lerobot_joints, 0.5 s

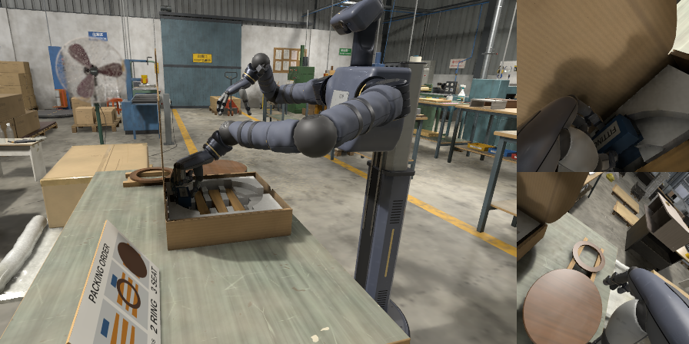R joints 70 63 -44 133 68 -99 58, 448 -248 266, 0 0 -100, 100 0 0, 96, tips 15 -12 123, 21 106 124, 4 106 125, -13 107 122, -28 104 102. L joints 77 35 -91 97 28 -75 76, 642 159 84, 19 16 -97, -98 -8 -20, 19, tips 15 -24 124, 15 -70 125, 6 -45 63, -10 -42 56, -22 -42 51. Torso joints 681. Base. Camera 598 1066 428, -18 -94 -30, -98 18 3
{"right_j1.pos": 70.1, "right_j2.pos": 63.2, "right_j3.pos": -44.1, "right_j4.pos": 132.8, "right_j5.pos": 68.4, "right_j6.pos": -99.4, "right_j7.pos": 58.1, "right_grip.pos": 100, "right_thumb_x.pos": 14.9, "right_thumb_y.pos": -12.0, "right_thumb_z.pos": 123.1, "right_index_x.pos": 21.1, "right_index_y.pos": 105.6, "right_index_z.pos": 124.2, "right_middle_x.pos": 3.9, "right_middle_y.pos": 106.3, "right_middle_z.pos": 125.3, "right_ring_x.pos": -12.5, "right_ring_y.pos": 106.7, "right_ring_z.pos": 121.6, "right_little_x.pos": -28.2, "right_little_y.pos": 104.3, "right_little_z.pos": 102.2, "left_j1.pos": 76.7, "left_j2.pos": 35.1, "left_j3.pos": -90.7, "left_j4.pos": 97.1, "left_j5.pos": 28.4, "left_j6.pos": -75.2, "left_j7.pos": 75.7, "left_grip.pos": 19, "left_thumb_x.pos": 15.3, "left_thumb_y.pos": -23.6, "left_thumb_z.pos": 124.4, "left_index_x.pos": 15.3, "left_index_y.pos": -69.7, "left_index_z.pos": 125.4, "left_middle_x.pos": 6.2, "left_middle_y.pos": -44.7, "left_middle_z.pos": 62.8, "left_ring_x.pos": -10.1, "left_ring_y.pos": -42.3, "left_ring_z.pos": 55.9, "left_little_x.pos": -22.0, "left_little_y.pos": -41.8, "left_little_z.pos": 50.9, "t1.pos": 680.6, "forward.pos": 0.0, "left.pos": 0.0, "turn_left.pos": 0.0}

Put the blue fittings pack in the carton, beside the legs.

{"right_j1.pos": 70.1, "right_j2.pos": 63.3, "right_j3.pos": -44.1, "right_j4.pos": 132.9, "right_j5.pos": 68.4, "right_j6.pos": -99.4, "right_j7.pos": 58.1, "right_grip.pos": 100, "right_thumb_x.pos": 14.9, "right_thumb_y.pos": -12.0, "right_thumb_z.pos": 123.1, "right_index_x.pos": 21.1, "right_index_y.pos": 105.6, "right_index_z.pos": 124.3, "right_middle_x.pos": 3.9, "right_middle_y.pos": 106.3, "right_middle_z.pos": 125.3, "right_ring_x.pos": -12.6, "right_ring_y.pos": 106.7, "right_ring_z.pos": 121.6, "right_little_x.pos": -28.2, "right_little_y.pos": 104.3, "right_little_z.pos": 102.2, "left_j1.pos": 76.7, "left_j2.pos": 34.4, "left_j3.pos": -90.4, "left_j4.pos": 95.0, "left_j5.pos": 29.8, "left_j6.pos": -74.4, "left_j7.pos": 74.2, "left_grip.pos": 4, "left_thumb_x.pos": 16.3, "left_thumb_y.pos": -38.2, "left_thumb_z.pos": 121.2, "left_index_x.pos": 16.7, "left_index_y.pos": -56.0, "left_index_z.pos": 122.3, "left_middle_x.pos": 6.2, "left_middle_y.pos": -44.8, "left_middle_z.pos": 62.7, "left_ring_x.pos": -10.6, "left_ring_y.pos": -41.7, "left_ring_z.pos": 56.6, "left_little_x.pos": -21.3, "left_little_y.pos": -41.0, "left_little_z.pos": 51.5, "t1.pos": 680.6, "forward.pos": 0.0, "left.pos": 0.0, "turn_left.pos": 0.0}
